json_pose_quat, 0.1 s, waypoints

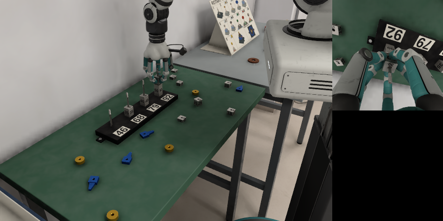R 514 -259 93, 0 0 -100, 84 54 0, 21, tips 0 -17 146, 17 -5 147, 12 17 147, -10 15 146, -15 -5 146. Base. Camera 240 763 599, 20 -83 -53, -97 -22 -2
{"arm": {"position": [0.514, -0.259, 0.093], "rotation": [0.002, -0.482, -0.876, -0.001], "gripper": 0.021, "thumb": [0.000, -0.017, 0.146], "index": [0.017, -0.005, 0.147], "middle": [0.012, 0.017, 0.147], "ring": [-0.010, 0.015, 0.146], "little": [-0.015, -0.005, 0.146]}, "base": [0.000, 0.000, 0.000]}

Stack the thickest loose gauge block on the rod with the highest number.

{"arm": {"position": [0.514, -0.258, 0.090], "rotation": [-0.001, -0.478, -0.878, -0.003], "gripper": 0.007, "thumb": [0.001, -0.005, 0.140], "index": [-0.005, 0.004, 0.133], "middle": [-0.001, -0.004, 0.133], "ring": [0.005, -0.003, 0.132], "little": [-0.003, 0.007, 0.137]}}
